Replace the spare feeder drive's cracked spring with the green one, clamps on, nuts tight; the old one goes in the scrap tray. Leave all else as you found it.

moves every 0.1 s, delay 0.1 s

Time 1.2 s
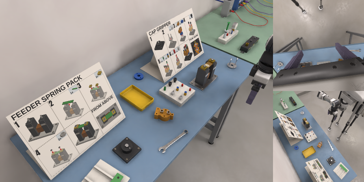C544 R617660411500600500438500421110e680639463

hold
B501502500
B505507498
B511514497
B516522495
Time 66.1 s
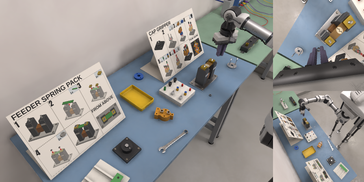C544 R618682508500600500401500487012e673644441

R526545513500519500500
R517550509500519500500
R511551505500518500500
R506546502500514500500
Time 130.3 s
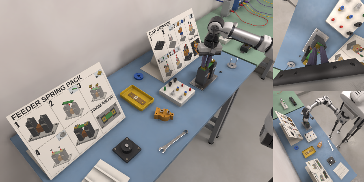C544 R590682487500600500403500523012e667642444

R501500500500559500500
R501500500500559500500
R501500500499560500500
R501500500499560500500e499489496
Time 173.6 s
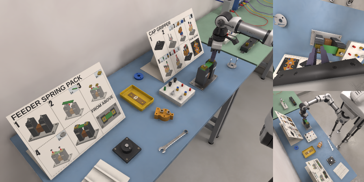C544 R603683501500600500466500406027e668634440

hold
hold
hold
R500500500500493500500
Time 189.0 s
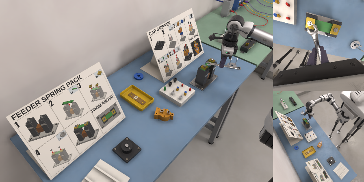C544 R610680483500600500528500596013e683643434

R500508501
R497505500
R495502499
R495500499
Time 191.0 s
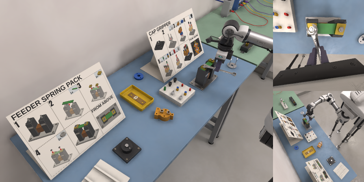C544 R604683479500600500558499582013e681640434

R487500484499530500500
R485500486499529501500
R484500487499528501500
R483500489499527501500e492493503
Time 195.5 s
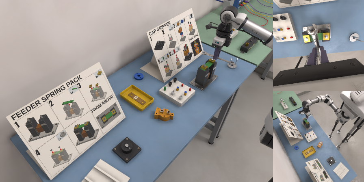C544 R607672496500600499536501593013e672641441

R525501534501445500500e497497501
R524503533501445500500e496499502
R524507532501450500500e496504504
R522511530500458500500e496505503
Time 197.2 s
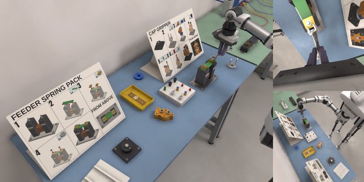C544 R619683514500600500442500582013e670645443

R499500497
R498500498
R497500499
R496500497
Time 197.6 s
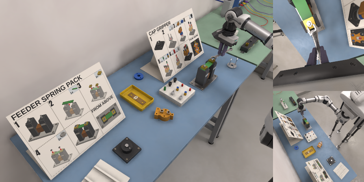C544 R618683514500600500442500581013e670645443

R498500496
R497499495
R496499495
R496499496
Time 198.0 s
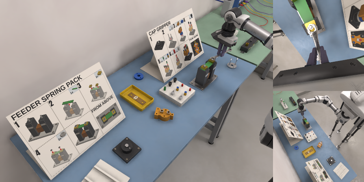C544 R617683512500600500442500582013e671645443

hold
hold
R504500494500512500500
R507500487500524500500
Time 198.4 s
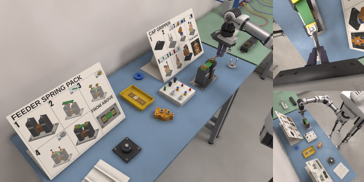C544 R618683511500600500451500587013e671644442

R508500483500530500500
R506500482499530500500
R505500481499530500500
R503500480499529500500
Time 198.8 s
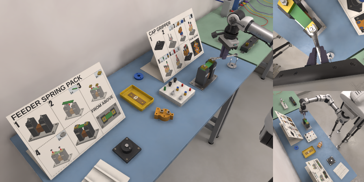C544 R620683504500600501490499599013e678643437

R501500480498528500500
R499500479498528500500
R497500479498528500500
R495500480498527500500
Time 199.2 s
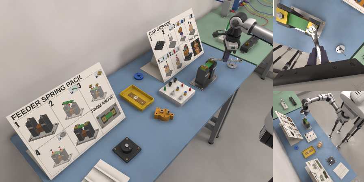C544 R620683499500600502523498597013e681640433

R493500481498526501500
R492500481498525501500
R490500482497524501500
R489500482497524501500
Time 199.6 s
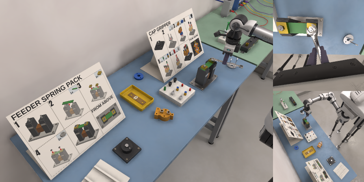C544 R618683494501600502554498584013e683636431

R488500483497523501500
R487500484498522501500e499498500
R486500486498521501500e499506504
R485500487498520502500e498505504
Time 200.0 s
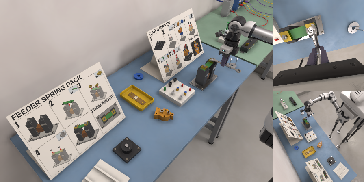C544 R615683490502600502577497564014e682635430

R485500488498519502500e497501503
R484500489498517502500e496497502
R485500490498515502500e496497502
R485500491498512502500e496496501
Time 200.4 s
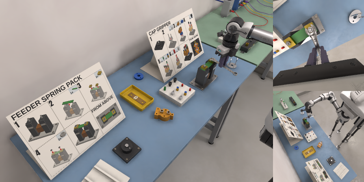C544 R613683488502600502589497546014e681634431

R487500492498508502500
hold
hold
hold
R493500495498497503500
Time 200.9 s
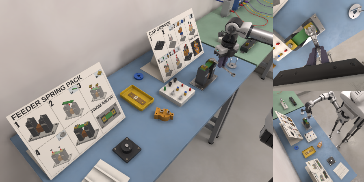C544 R612683488502600502592497540014e681633431

R496500497498493503500
R499500499498491502500
R501500500498491501500
R502500499499493501500
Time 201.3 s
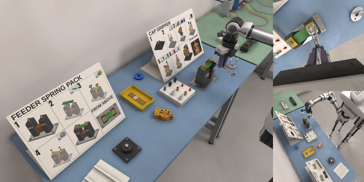C544 R612683487501600500587499549013e681635431

R503500497
R506500493
R508499491
R506499493
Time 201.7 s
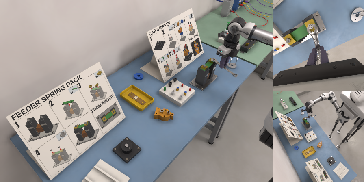C544 R615683486500600500586500551013e684635429

hold
hold
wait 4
R501500501
hold
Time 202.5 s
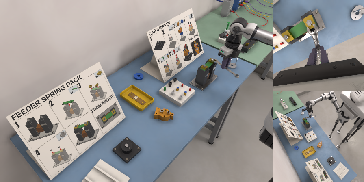C544 R615683485500600500586500552013e685635428

hold
hold
R499492499
R498485497500499500500
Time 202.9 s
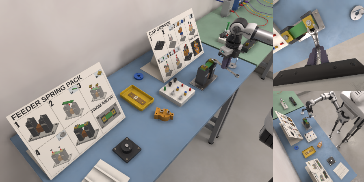C544 R615682485500600500586500552013e685635428

R489482486500498500500e497495500
R480486474500495500500e498505505
R471492463500489500500e496507507
R466497457500484500500e493504508
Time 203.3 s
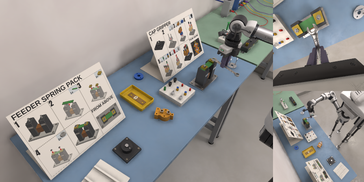C544 R608676476500600500581500558013e684635429

R463501453500479500500
R463502453499477500500
R463504453499475500500
R463505453499475500500
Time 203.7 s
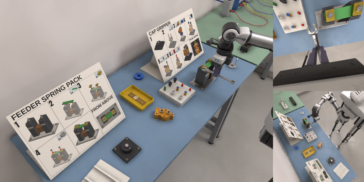C544 R591677455500600500556500583013e678635433

R463506453499475500500
R463507453499475500500
R463507453500475501500
R463507454500475501500
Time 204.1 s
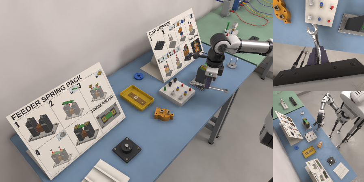C544 R576680436500600501524499597013e667635441

R464508454500475500500
R464510454499475500500
R464512454499475500500
R464513455499475501500
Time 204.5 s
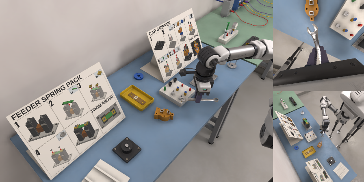C544 R561684418501600500489500599013e648634448

R464516455500475501500
R465519456500475501500e438514511
R466523458500475500500e434525510
R468528460499476500500e438525505
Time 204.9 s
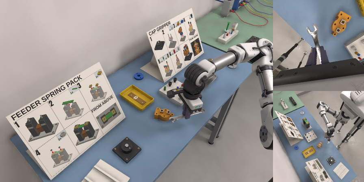C544 R547693401501600500456500590013e624639452

R472536465499480500500e447521500
R477540471500484501500
R485539481500490501500
R493532491500495501500
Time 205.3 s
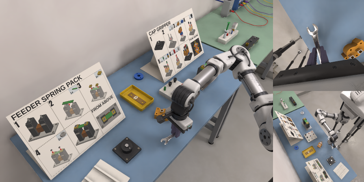C544 R539708390501600500439500579013e605646452

R498523498
R500516500
R500509500
hold
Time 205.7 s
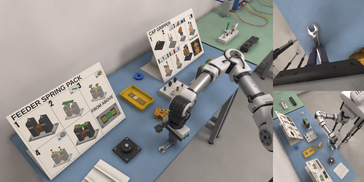C544 R538714390500600500438500579013e604650452

hold
hold
R500500500500500500519
hold
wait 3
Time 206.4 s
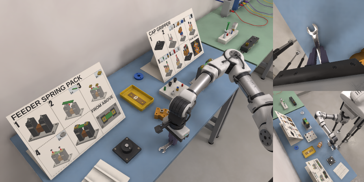C544 R538714390500600500438500579027e603650452

hold
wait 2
R500492500
R500484500
R500473500
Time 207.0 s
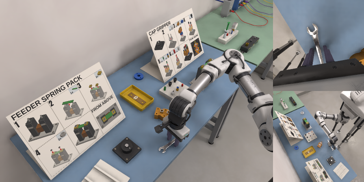C544 R538711390500600500438500579032e604648452

R500465501
R500457501
R500453500
R500453500
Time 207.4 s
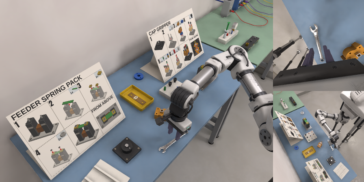C544 R538695390500600500438500579032e606641450

R500456500
R500465500
R500476500
R500488500
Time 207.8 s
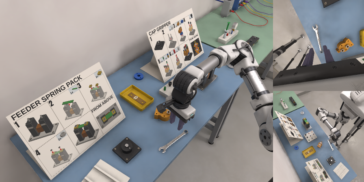C544 R538680390500600500438500579032e606635448

hold
hold
hold
hold
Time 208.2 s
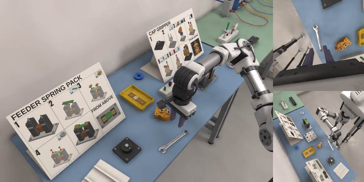C544 R538679390500600500438500579032e606634448

hold
hold
hold
hold
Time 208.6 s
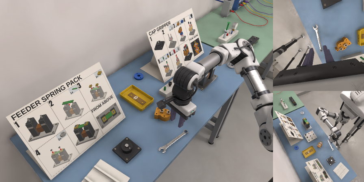C544 R538679390500600500438500579032e606634448

hold
hold
hold
hold
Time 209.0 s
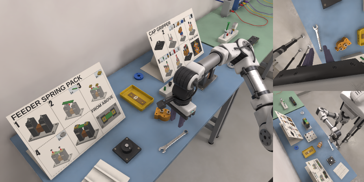C544 R538679390500600500438500579032e606634448

done
